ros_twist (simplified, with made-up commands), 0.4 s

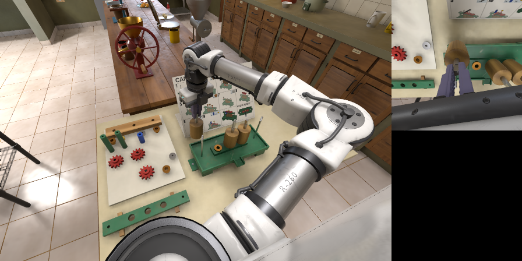R 682 -209 235, 1 0 -100, 21 -98 0, 9. Base. Head -22 49. Camera 243 -29 680, 61 -25 -75, -37 -93 0

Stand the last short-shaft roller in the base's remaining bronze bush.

twist: {linear: {x: -0.150, y: -0.129, z: -0.022}, angular: {x: -0.01, y: 0.00, z: 0.10}}
gripper: {position: 0.000}
cmd_vel: {linear: {x: 0.000, y: 0.000}, angular: {z: 0.000}}
head: {pan: 0.00, tilt: 0.00}
